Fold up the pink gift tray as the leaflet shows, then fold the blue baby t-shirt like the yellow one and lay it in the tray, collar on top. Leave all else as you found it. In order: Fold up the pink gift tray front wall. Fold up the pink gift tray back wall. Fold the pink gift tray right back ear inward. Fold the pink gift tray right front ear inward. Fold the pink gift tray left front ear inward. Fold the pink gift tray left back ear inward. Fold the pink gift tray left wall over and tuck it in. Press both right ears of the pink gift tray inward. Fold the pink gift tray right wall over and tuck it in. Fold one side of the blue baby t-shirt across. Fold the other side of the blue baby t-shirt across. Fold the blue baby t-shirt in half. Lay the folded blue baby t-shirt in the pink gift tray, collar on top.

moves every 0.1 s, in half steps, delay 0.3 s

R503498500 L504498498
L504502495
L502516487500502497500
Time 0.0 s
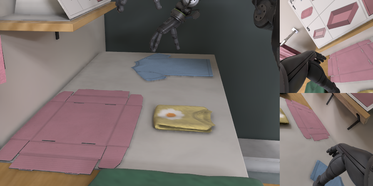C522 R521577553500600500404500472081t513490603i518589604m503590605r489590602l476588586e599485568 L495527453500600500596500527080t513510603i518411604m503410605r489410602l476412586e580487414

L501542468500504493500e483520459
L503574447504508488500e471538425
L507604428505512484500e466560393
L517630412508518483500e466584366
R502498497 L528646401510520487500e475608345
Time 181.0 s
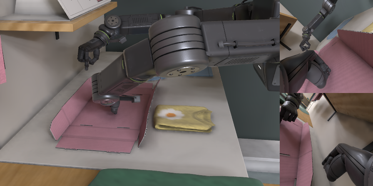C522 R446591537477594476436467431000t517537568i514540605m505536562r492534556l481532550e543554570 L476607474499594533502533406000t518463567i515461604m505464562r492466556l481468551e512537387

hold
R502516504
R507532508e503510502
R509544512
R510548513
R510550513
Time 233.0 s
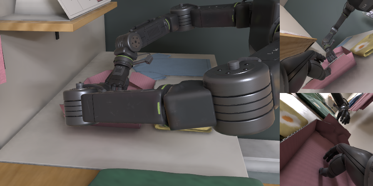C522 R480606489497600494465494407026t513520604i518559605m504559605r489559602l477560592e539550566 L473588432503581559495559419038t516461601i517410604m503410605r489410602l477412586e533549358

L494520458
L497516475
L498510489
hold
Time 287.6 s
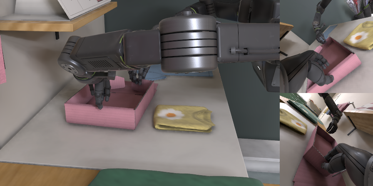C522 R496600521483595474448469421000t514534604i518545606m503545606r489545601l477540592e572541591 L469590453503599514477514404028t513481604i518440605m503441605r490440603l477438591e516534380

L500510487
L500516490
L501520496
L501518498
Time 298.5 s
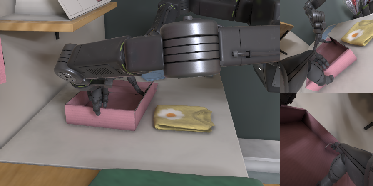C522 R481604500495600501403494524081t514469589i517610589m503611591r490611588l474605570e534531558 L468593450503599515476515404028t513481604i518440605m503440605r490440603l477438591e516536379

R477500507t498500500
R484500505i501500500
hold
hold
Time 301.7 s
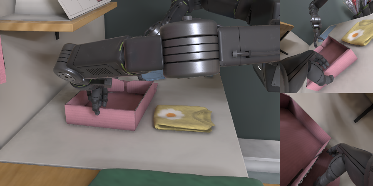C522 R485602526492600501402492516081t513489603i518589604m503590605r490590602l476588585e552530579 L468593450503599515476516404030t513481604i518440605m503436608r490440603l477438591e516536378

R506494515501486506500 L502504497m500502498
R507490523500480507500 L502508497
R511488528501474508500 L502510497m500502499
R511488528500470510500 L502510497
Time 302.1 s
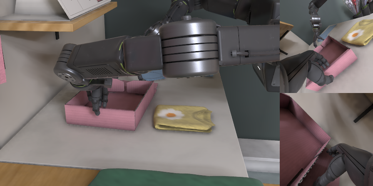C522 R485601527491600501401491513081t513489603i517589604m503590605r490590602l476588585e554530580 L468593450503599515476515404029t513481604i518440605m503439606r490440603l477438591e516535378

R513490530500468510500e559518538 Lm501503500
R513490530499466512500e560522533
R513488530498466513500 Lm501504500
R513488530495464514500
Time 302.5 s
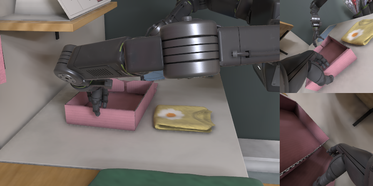C522 R486599531485599499401485497081t513489603i517589604m504590605r490590602l476588585e562532586 L468594450503599516477516404029t513481604i518440605m503438605r490440603l477438591e516536378

R514488528495462514500e563516526
R514488528495460514500e559516522 Li499500500m501504500
R515488527495460514500e554512518 Lm501505500
R515488524495460514500e543500513
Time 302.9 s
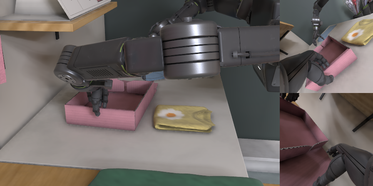C522 R488598536479598494405478477081t513489603i517589604m504590605r490590602l476588585e573534591 L468594450503599516477516404029t513481604i518440605m503439605r490440603l477438591e516536378

R513492522495462514500e528490506 L501510496
R510492523495464514500e524492505
R506494522495468514500e521510506
R504496521495468514500 Lm500505501
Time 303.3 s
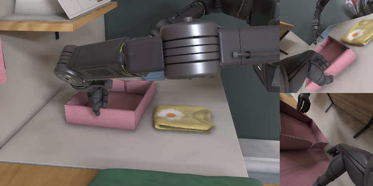C522 R491596540475596485415471457081t513489603i517589604m504590605r490590602l476588585e581535594 L468593450503599516477516404028t513481604i517441605m504439605r490440603l477438591e516536378

R505498519494466511500 Li500499501
R508496519490462510500
R508496519488458509500
R507496518487458510500 Li501499500
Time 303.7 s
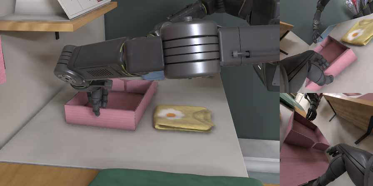C522 R492596544472594478425465444081t513489603i517589604m504590605r490590602l476588585e585539595 L468593450503599516476516404028t513481604i517441605m504440605r490440603l477438591e516536378

R505496516487458510500
R503498515488460509500e478528493 L500510493m500504500
R505498514488462509500e473530492
R505500514490464507500e474532491 L500510490
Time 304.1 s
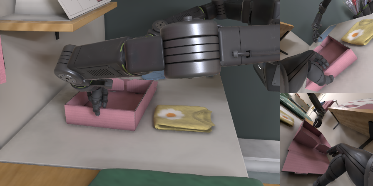C522 R493596547475590465443457430081t513489603i517589604m504590605r490590602l476588585e584545594 L468593450502599516476516404028t513481604i518440606m503441605r490440603l477438591e516536378

R503500512491466508500e473530489 Li500501499
R503502510492468507500e467530487 L500510490i500501500m500502501
R503502510494472505500e467530487
R501502508492474504500e471530485 L499510492m500499501
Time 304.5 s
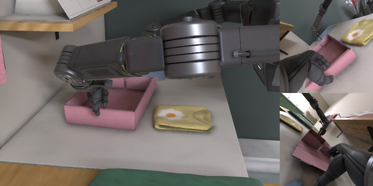C522 R494595550479587455462450422081t513489603i517589604m504590605r490590602l476588585e580550593 L468593449502599516476516404027t513481604i518440605m503443605r490440603l477438591e516536378

R501502506495480504500 Lm500498502
Lm500496502
L501508496m500496503
Lm500495503
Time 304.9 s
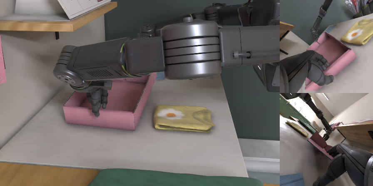C522 R494596551483584448474446420081t513489603i517589604m504590605r490590602l476588585e576554591 L468594449502599516476516404025t513481604i518441606m503445604r490440603l477438591e516536378

Lm500495503
R501498498
hold
Lm500497502
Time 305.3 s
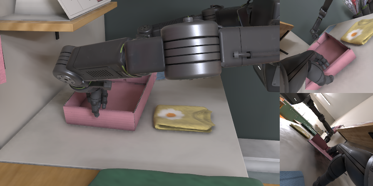C522 R494596551485584447478445419081t513489603i517589604m504590605r490590602l476588585e575555591 L468593448502599516476516404027t513481604i518440606m504442604r490440603l477438591e516536378

R501498496 Li499502499m500498502
hold
R502498497 Lm500501501
hold
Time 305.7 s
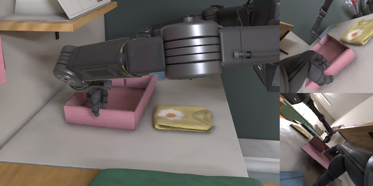C522 R494596551485584447477445419081t513489603i517589604m504590605r490590602l476588585e575555591 L468593449503599516476516404030t513481604i518439606m504437606r490440603l477438591e516536378

Lm500503501
R500498497 Li500503499m500504501
hold
Li500503500m500505501
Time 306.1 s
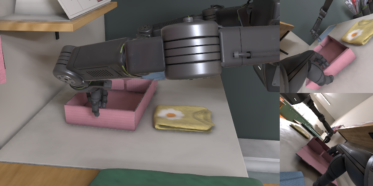C522 R495596551485584447478445419081t513489603i517589604m504590605r490590602l476588585e575555591 L468593449503599516476516404030t513481604i517439605m503437606r490440603l477438591e516536378

hold
hold
Lm500504500
Li501500500
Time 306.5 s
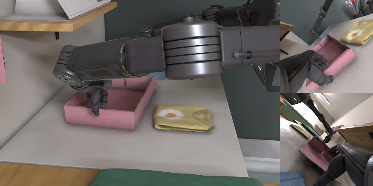C522 R494596551485584447477445419081t513489603i517589604m504590605r490590602l476588585e575555591 L468593449503599516476516404028t513481604i517442605m503439606r490440603l477438591e516536378

Li501499500
hold
Li500497501
Rt503515502 Lm500502501
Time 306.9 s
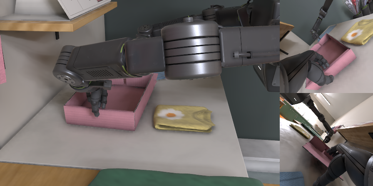C522 R494596551485584447477445419081t513489603i517589604m504590605r490590602l476588585e575555591 L468593448503599516476516404026t513481604i518443605m503441605r490440603l477438591e516536378

Rt504525502 Li500497501
Rt504536502 Li500496500
Rt503527500 Li500496500
hold
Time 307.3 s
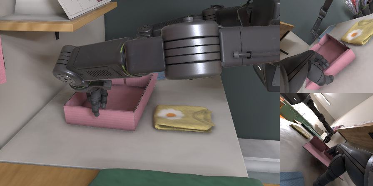C522 R494596551485584447478445419071t515506605i517589604m504590605r490590602l476588585e575555591 L468593448503599516476516404027t513481604i518442605m503440606r490440603l477438591e516536378

Li500499500m500502500
Li500501500
Lm499500501
Lm499498501
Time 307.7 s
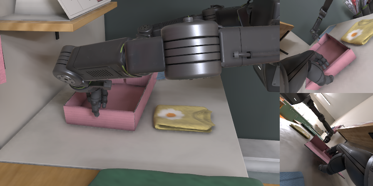C522 R494596551485584447477445419050t518527605i517589604m504590605r490590602l476588585e575555591 L468593448503599516476516404028t513481604i518439605m503442605r490440603l477438591e516536378

Li500501500m500497502
hold
hold
L501508496m500498503
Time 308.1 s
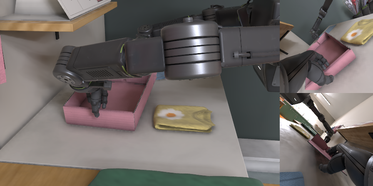C522 R494596551485584447478445419049t518528605i517589604m504590605r490590602l476588585e575555591 L468594448503599516476516404028t513481604i518440605m503441604r490440603l477438591e516536378

hold
Li500501500
hold
hold
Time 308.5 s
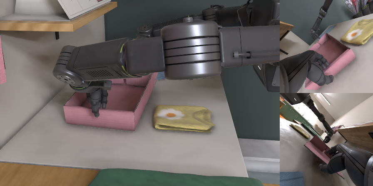C522 R494596551485584447477445419049t518528605i517589604m504590605r490590602l476588585e575555591 L468593448502599516476516404028t513481604i518440605m503440605r490440603l477438591e516536378

Li500501500
Lm500502501
R501500498 Lm500503501
R501506498 Li500502500
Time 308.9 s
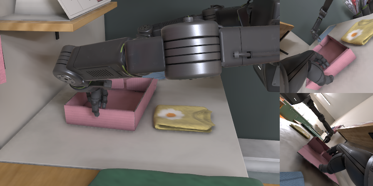C522 R494596551485584447477445419049t518528605i517589604m504590605r490590602l476588585e575555591 L468593449503599516476516404029t513481604i518440605m503437606r490440603l477438591e516536378

R501514498 L500510493m500504500
R500520497e496518495
R500524497e495522494 Lm500505500
R500526497
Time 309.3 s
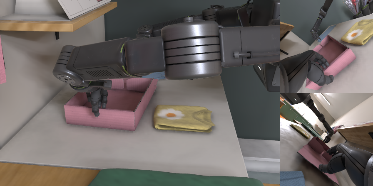C522 R495597551485584447478445419049t518528605i517589604m504590605r490590602l476588585e575555591 L468593448503599516476516404029t513481604i518441605m503438606r490440603l477438591e516536378

R500528497
R499530494 Lm500504500
R498532489 Li500499500
R496524482 Li500498500
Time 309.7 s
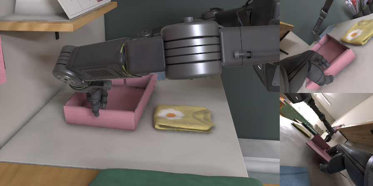C522 R494602551485584447477445420049t518528605i517589604m504590605r490590602l476588585e574558590 L468593448503599516476516404027t513481604i518442605m503440606r490440603l477438591e517536378

R495516476e493520492
R493508472e493520492 Lm501504500
R493502470e495518494 Li500498500
R493500467e495514494 Li500498501
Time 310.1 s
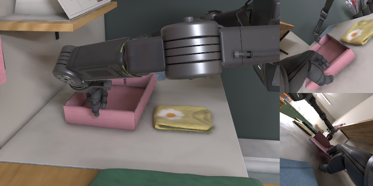C522 R494605549485584447478445419049t518528605i517589604m504590605r490590602l476588585e573561589 L468593448503599516476516404027t513481604i518442605m503440605r490440603l477438591e516536378

R494500468t499500500e495514494
R495500471t499499500e495514494 Li500498501
R495500476t499501499e495514494
R498500483t499501498
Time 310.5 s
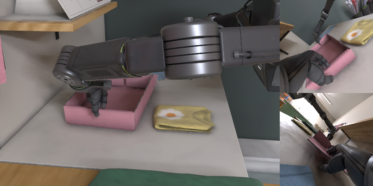C522 R492606544485584447477445419048t517529605i517589604m504590605r490590602l476588585e573563588 L468593448503599516476516404028t513481604i518441606m504440606r490440603l477438591e516536378

Rt499500498
Rt500499500 Lm500505499
R500498497t501498502
Rt501499502
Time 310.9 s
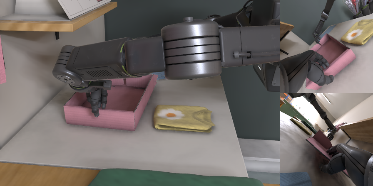C522 R492606541485584447477445419047t517530603i517589604m504590605r490590602l476588585e573565587 L468593448503599516476516404028t513481604i518441606m504440606r490440603l477438591e517536378

Li500497500
hold
R501498496t499500500 L501510498i501497500
Rt499502498 L503510502m500506499
R499496494 L504508505
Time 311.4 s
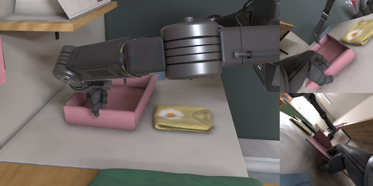C522 R492606541485584447477445419048t517529605i517589604m504590605r490590602l476588585e572565587 L468593448503599516476516404028t513481604i517441605m503440605r490440603l477438591e516536378

R499496494t500499500 L502504504i499500500
R499496494t501498501 L502500501i499502500m501503501
R499498494 L503490500501500498500m501501501
R501498496t501499501 L508480499504500498500m500500502
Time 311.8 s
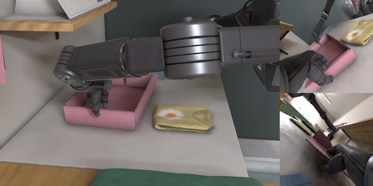C522 R492606541485584447477445419047t516529604i517589604m504590605r490590602l476588585e572565587 L468594449503599516476516404027t513481604i518438605m503444604r490440603l477438591e516536378

L511474498508500496500m500499501
L514476501508500496500m499497500
L517486508510498497500m500497500
L517494521508496499500
